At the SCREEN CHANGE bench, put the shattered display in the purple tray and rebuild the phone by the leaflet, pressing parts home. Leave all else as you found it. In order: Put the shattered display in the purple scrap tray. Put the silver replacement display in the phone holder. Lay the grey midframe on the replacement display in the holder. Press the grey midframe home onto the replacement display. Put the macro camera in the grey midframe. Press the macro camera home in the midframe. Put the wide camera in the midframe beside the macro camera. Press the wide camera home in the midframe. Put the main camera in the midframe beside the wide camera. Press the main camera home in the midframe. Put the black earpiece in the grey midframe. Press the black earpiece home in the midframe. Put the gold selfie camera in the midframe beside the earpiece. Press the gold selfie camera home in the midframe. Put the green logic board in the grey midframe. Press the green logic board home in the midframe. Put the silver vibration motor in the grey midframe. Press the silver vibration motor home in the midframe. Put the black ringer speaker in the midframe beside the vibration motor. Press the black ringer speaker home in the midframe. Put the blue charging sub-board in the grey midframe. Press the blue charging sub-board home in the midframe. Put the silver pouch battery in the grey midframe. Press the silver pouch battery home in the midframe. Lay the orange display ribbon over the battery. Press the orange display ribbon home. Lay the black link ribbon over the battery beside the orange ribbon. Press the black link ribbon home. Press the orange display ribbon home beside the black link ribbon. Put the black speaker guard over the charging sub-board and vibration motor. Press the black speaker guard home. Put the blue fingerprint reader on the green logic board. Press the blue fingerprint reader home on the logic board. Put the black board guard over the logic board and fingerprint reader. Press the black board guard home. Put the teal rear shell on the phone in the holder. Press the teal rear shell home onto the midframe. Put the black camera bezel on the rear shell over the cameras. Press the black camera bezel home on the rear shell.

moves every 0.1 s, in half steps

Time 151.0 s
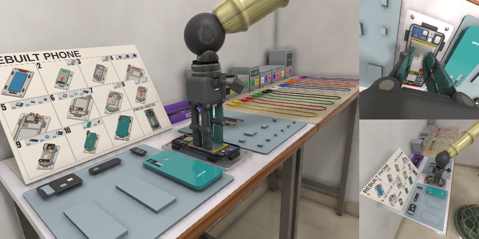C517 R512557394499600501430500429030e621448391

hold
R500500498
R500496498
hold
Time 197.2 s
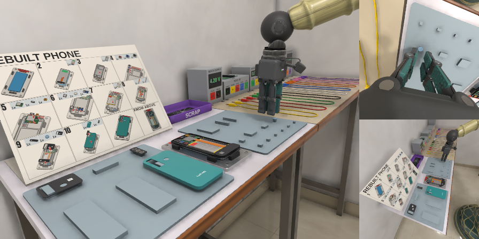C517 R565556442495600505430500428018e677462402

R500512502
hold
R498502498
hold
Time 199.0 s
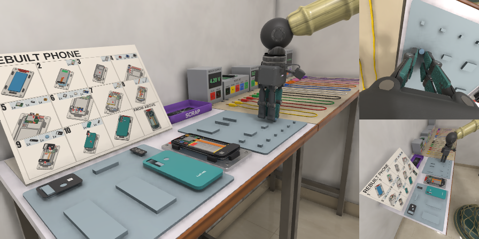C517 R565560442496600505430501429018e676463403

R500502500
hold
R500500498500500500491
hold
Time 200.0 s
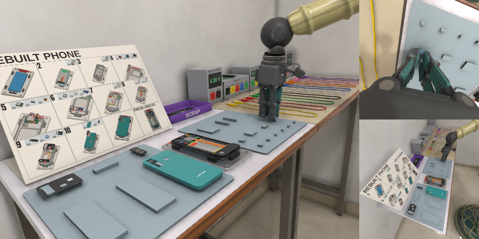C517 R565558442496600505430500429011e676462402

R473466485e484488495
R447466472e460482496
R425480463e434474495
R412494456e420474497
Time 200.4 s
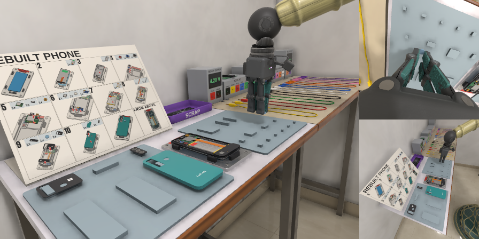C517 R553553436496600505430501429011e667458401

R408500454e414478496
R408500454e414482494
R408500452e416484493
R408498452e414486490
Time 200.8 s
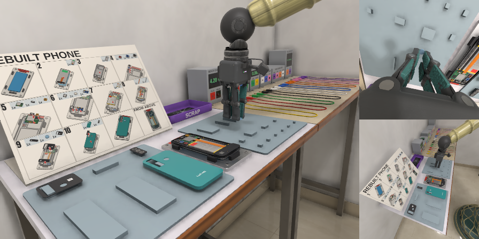C517 R532553425496600505430501429011e647454400

R410500454e416490489
R410500454e416494487
R408500456e417496485
R412500456500500502500e421498485
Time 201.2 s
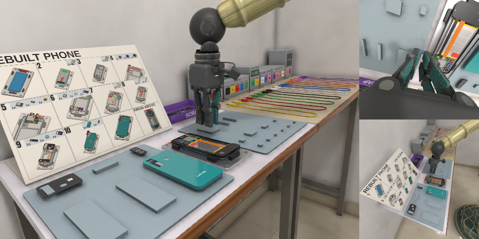C517 R512553415496600505430501429011e628452396

R424502461e431500485
R439504469e444504488
R457508478
R471510485
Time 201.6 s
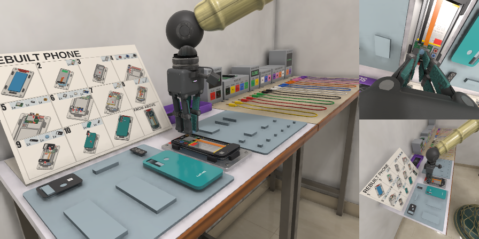C517 R500554409496600505430501429011e615452393

R486510491
R496510498
R500506500
R500504500
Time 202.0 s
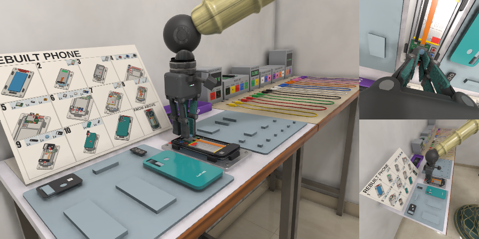C517 R499556408495600505430500429011e612453393

hold
hold
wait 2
R500502500
R500504500
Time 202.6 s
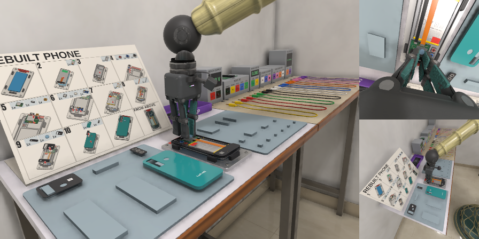C517 R499557408495600505430500429011e612453393

R500506500
hold
hold
R500500498500500500505
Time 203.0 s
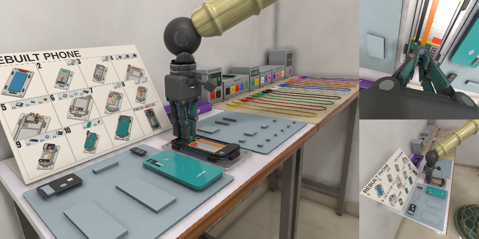C517 R499557409495600505430500429011e612453393

hold
hold
hold
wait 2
R500492500502500502500
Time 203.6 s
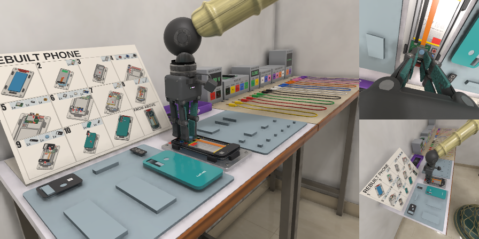C517 R499557408495600505430500429016e612453393

R498486502504500504500
R498486500510500508500
R498492500511498512500
R498496500508498508500
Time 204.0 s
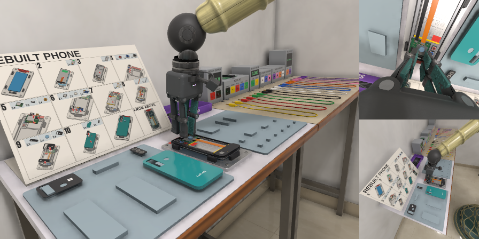C517 R498555409489599511430500428016e615450391

hold
hold
R500500500500500500484
hold
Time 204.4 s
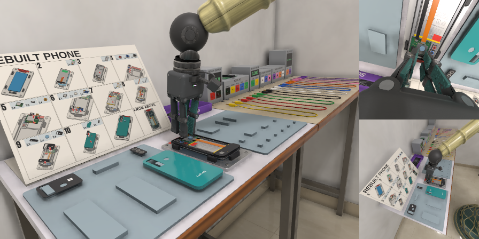C517 R498555409488599512431500428015e615450390

hold
hold
hold
R500504500
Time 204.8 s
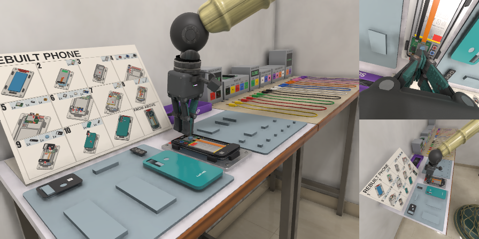C517 R498555409488599512431500428000e615450390

R500512500502500502500e500504506
R498516500
R500514500502502502500
R498518500502502502500
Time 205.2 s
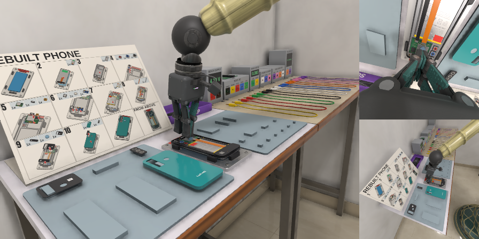C517 R498556409486598513430500429000e615450391

R498524500502500502500
hold
hold
hold
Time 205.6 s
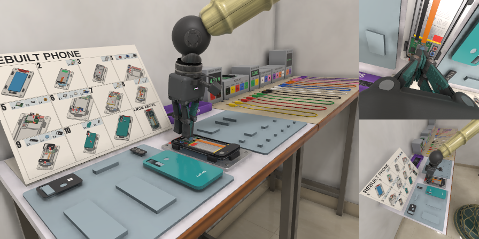C517 R498556409486598513430500428000e615450391

hold
hold
R500510502500500498500
R496498500498500496500
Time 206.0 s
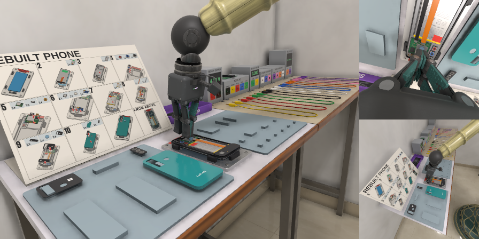C517 R498556409487598513430500428000e615450391

R477484485498500498500
R453474464498500498500e463500484
R432482447496500496500e437506479
R420496439496500496540e419510477
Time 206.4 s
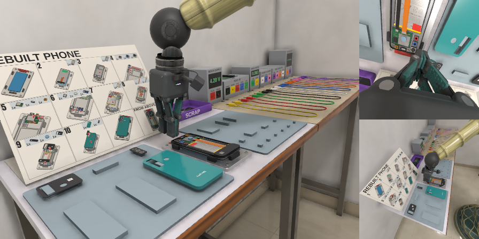C517 R487553400490599510430500428000e606450387

R415504436496500496540e413514472
R415504436494500496540e413520470
R417504437494500496540e415524469
R416502439496500496540e417526467
